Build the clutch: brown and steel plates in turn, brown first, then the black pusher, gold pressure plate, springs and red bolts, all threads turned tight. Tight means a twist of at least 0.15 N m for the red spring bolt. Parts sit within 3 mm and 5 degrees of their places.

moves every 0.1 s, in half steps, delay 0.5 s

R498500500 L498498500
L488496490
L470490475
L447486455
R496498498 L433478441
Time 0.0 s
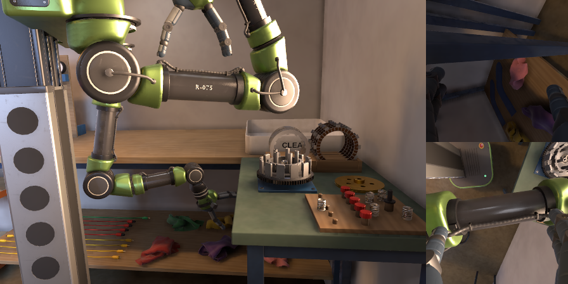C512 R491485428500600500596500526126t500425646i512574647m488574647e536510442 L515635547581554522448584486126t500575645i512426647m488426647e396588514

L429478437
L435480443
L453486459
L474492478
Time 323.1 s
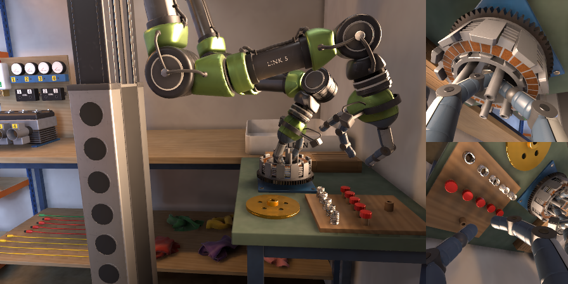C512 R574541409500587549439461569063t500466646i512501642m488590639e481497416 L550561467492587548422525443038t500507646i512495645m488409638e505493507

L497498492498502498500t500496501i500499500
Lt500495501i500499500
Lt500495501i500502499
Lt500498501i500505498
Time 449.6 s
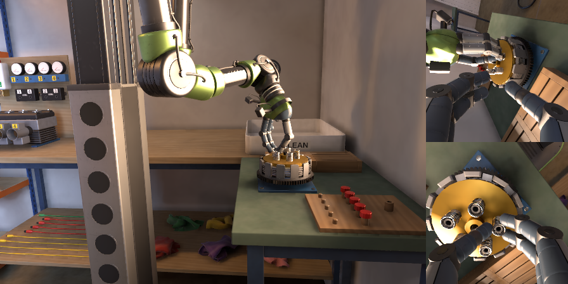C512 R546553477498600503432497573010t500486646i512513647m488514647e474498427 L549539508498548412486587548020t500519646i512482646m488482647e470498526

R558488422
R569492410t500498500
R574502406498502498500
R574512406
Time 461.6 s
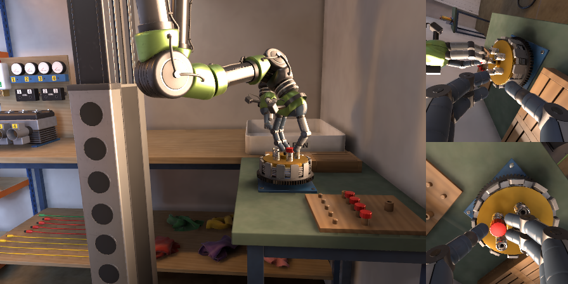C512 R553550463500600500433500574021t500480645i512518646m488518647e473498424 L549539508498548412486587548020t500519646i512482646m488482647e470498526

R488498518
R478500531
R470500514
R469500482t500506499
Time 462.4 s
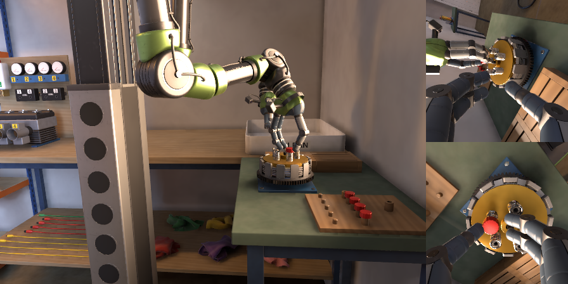C512 R552549466500600500433500575029t500472647i512518646m488519647e473498424 L550539508498548412486587548020t500519646i512482646m488482647e470498526

R540500531t500498501m500492499
R515500551t500497501m500486497
R487498554m500486497
R460500535i500493499m500495499
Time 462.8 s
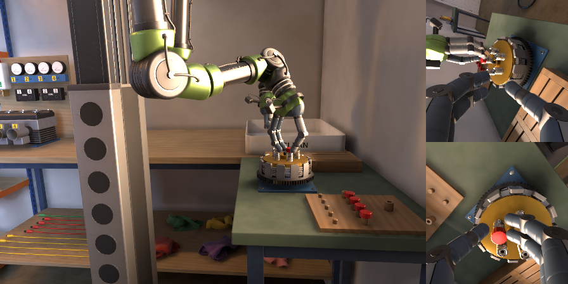C512 R552549460500600500433500574020t500482645i512518646m488522647e470498422 L549539508498548412486587548020t500519646i512482646m488482647e470498525

R447500499m500501500
R455500467i500499500
R476502443t500507499
R507502443t500511498i500501500
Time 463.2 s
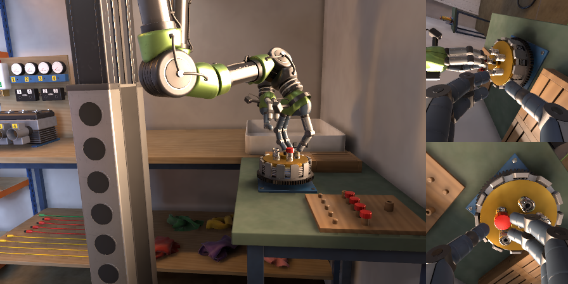C512 R556549463499600500433499574024t500482645i512524648m488521647e476498426 L549538508498548412486587548020t500519646i512482646m488482647e470498526

R540498467t500508498
R554500499t500501499
R543500533t500499500
R519502552m500487498
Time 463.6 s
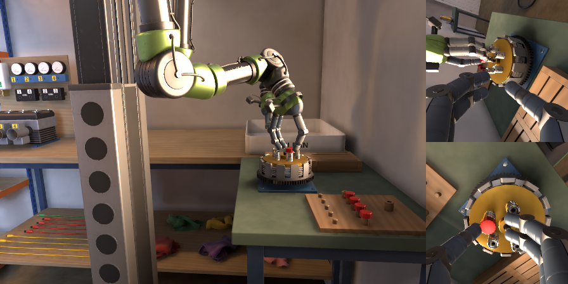C512 R551549465500600500433500574028t500472647i512518647m488517646e472498423 L550539508498548412486587548020t500519646i512482646m488482647e470498526

R487500552m500487497
R458500534i500493498m500496499
R445498497i500497499m500500501
R455498467i500499500m500502501
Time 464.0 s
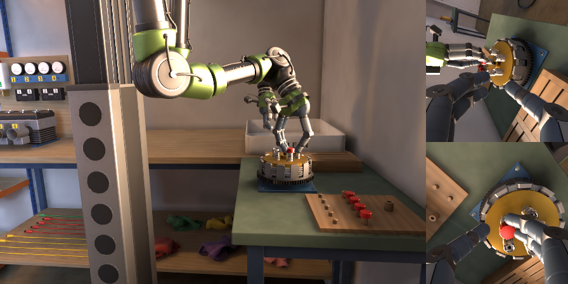C512 R555549460499600500433499574025t500482645i512519647m488529648e473498423 L549538508498548412486587548020t500519646i512482646m488482647e470498526

R478502442t500507498
R509500444t500512497m500501500
R542498468
R554500499t500501500
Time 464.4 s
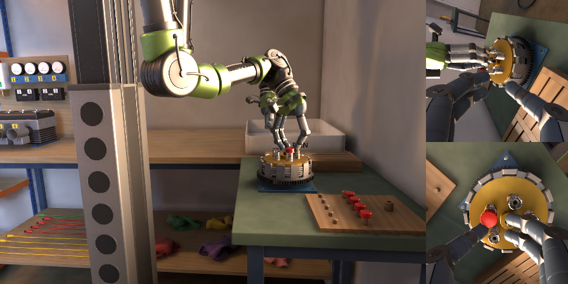C512 R554549468500600500433500574023t500477646i512519646m488516646e475498426 L550539508498548412486587548020t500519646i512482646m488482647e470498526

R543500533m500493498
R517500550m500486497
R487498554m500486497
R458500536t500499500i500492498m500496499
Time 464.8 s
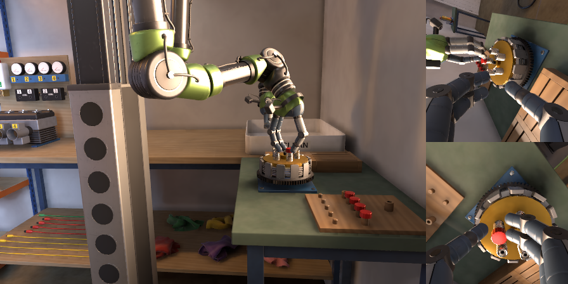C512 R551549460500600500433500574022t500481645i512519647m488521648e470498421 L549538508498548412486587548020t500519646i512482646m488482647e470498525

R447500499i500497499m500501500
R455498465
R478502442t500506499
R507502443t500511498
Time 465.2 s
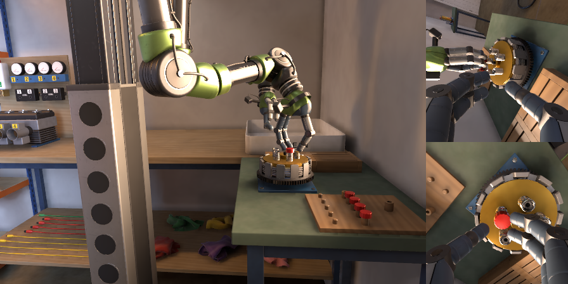C512 R556549463499600500433500574024t500481645i512525648m488521647e476498425 L549538508498548412486587548020t500519646i512482646m488482647e470498526

R540498469
R554500499t500502499
R543502533t500499500
R519502550m500487498
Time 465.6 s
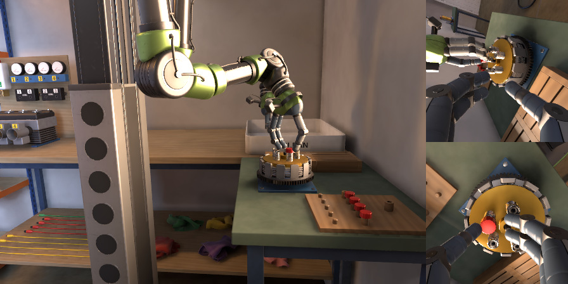C512 R551549464500600500433500574028t500473647i512518646m488518646e472498424 L550539508498548412486587548020t500519646i512482646m488482647e470498526

R489500554m500487497
R460500535i500493499m500495499
R445500499i500497500m500500501
R453498466i500499500m500502501
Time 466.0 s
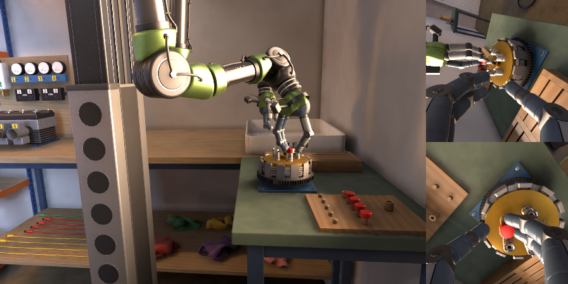C512 R555549460499600500433499574025t500482645i512519646m488529648e473498423 L549538508498548412486587548020t500519646i512482646m488482647e470498526

R476502443t500506499
R505502445t500511498
R524498481t500507498i500501500
R522500515t500502500
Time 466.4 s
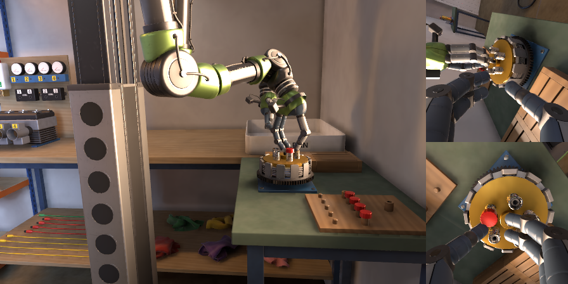C512 R554549468500600500433500574023t500477646i512518647m488516646e475498426 L550539508498548412486587548020t500519646i512482646m488482647e470498526

R514500528t500499500
Rm500495499
Rm500498499
hold
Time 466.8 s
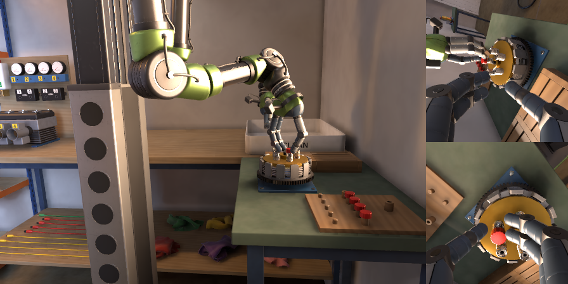C512 R551549460500600500433500574021t500480646i512518647m488520647e470498421 L549538508498548412486587548020t500519646i512482646m488482647e470498525

hold
Rm500501500
hold
R495500511
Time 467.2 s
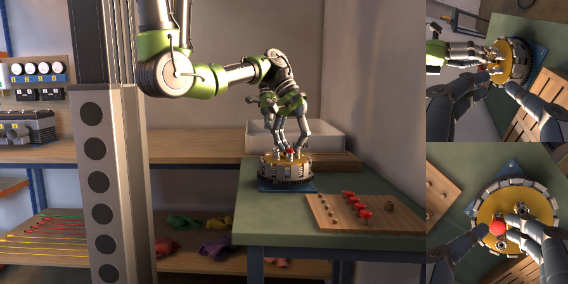C512 R554550463500600500433500574021t500481645i512519647m488518647e473498424 L550539508498548412486587548020t500519646i512482646m488482647e470498526

R486500530
R475498525
R467498496
R477500467t500509498
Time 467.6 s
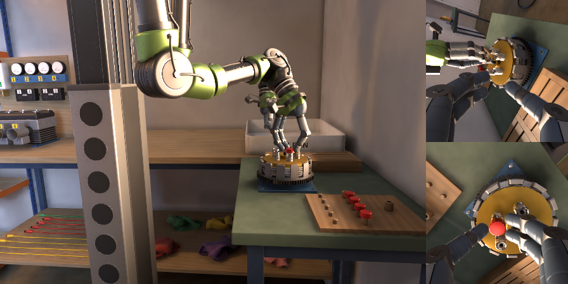C512 R553549463500600500433500574021t500480645i512519647m488518646e473498424 L549539508498548412486587548020t500519646i512482646m488482647e470498526

R501502447t500513498
R531500458t500511498
R552500483t500503499
R548500516t500499500
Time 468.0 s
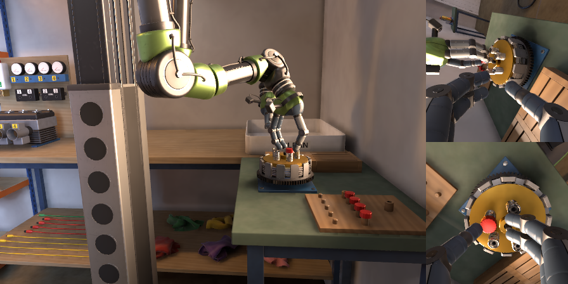C512 R552549466500600500433500575029t500473647i512519647m488518646e474498425 L550539508498548412486587548020t500519646i512482646m488482647e470498526

R530500545t500497501m500489498
R499498555i500499500m500486498
R474498550i500495499m500489498
R452502518i500495499m500498500
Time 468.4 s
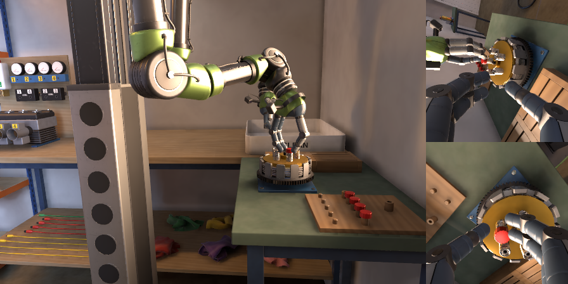C512 R552549459500600500433500574022t500483645i512519647m488525648e471498422 L549538508498548412486587548020t500519646i512482646m488482647e470498526

R449500482i500498500
R466500454m500503500
R490504435t500508498m500502500
R522504449t500510497
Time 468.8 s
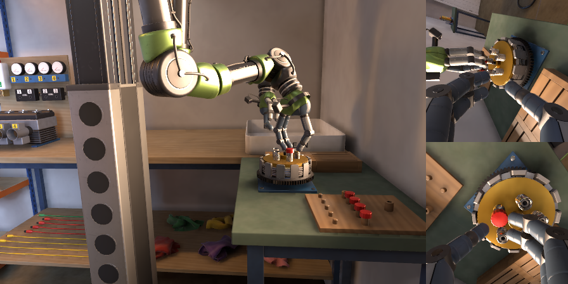C512 R556549466500600500433500574021t500481646i512521647m488518647e476498426 L549539508498548412486587548020t500519646i512482646m488482647e470498526

R550500481t500504499
R548500516t500501500
R532500546t500499501m500489498
R501500554t500499500m500485497
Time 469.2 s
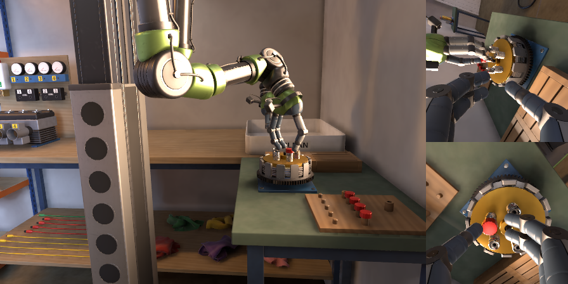C512 R551549463500600500433500574026t500475647i512518647m488518646e472498423 L550539509498548412486587548020t500519646i512482646m488482647e470498526

R479498555t500499500i500502500m500486497
R459500524i500498499m500495499
R452500484m500501500
R467500466m500503501
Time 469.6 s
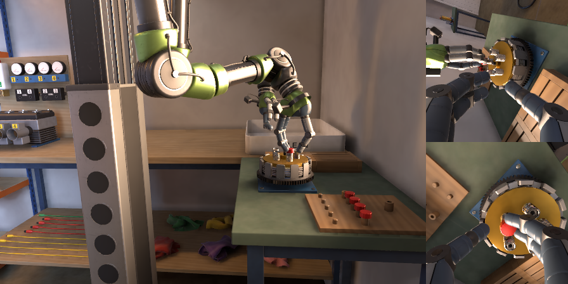C512 R555549460499600500433499574025t500482645i512518647m488529649e474498424 L549538508498548412486587548020t500519646i512482646m488482647e470498526

R494504467t500508498m500503501
R514502484t500511498
R522500497t500509498
hold
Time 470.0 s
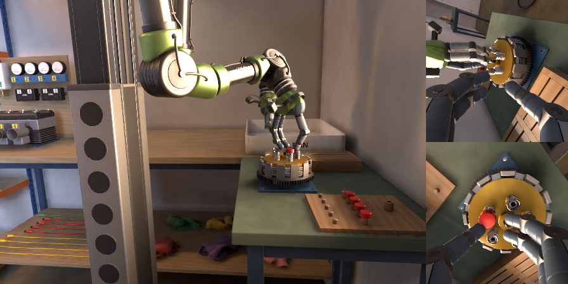C512 R553549468501600500433500574025t500475647i512519647m488515646e475498426 L550539508498548412486587548020t500519646i512482646m488482647e470498526

hold
hold
Rt500501500
R494484499t500493500i500506500m500507500
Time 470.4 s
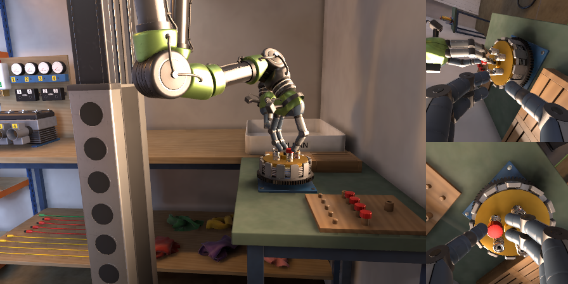C512 R552549463500600500433500574020t500481645i512519647m488518647e472498423 L549538508498548412486587548020t500519646i512482646m488482647e470498525

R496460497t500491500
R508454483500498498500t500491500
R531470456500496500500
R551500429500492500500t500498501
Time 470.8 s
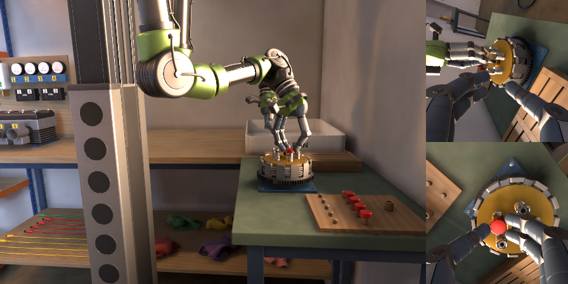C512 R554550463500600500433500574018t500483645i512519647m488518647e473498424 L550539508498548412486587548020t500519646i512482646m488482647e470498526

R565522411502490500500
R566538405502488500500
R564552405500486500500
R561560407498486498500
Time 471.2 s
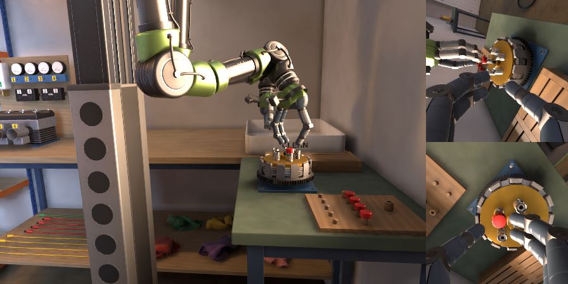C512 R554544462500600500433500574032t500475645i512524647m488524647e473498424 L549539508498548412486587548020t500519646i512482646m488482647e470498526

R559566410498488498500
R555566414498490496500
R552562419498490496500
R540548436
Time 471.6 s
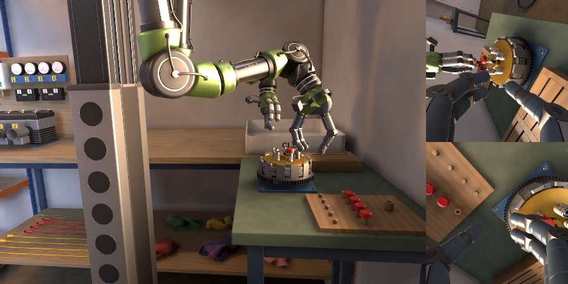C512 R564547449499600501429499570034t500474646i512525647m488525647e475498423 L550539508498548412486587548020t500519646i512482646m488482647e470498526

R521526463
hold
R498500498
R496500501500500500500
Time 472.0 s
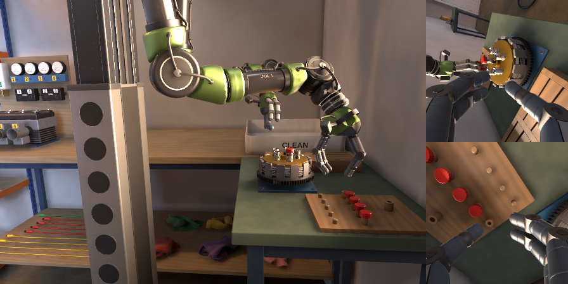C512 R576559431499600500423499564034t500474646i512525647m488525647e479498422 L549539508498548412486587548020t500519646i512482646m488482647e470498526

hold
hold
R500512498t500506500i500495500m500495500
R500524498
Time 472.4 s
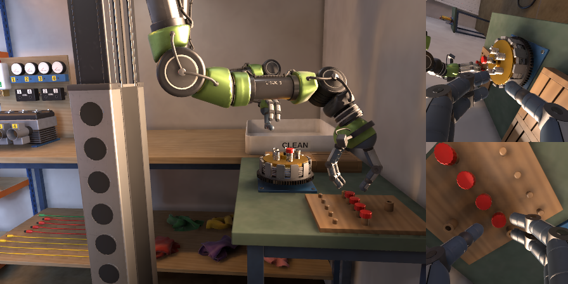C512 R581564425500600500422500563034t500474646i512525647m488525647e482497422 L550539508498548412486587548020t500519646i512482646m488482647e470498526

R498532498t500506500i500495500m500495500
R498528500t500506500i500495500m500495500
R498518500t500506500i500495500m500495500
Rt500506500i500495500m500495500
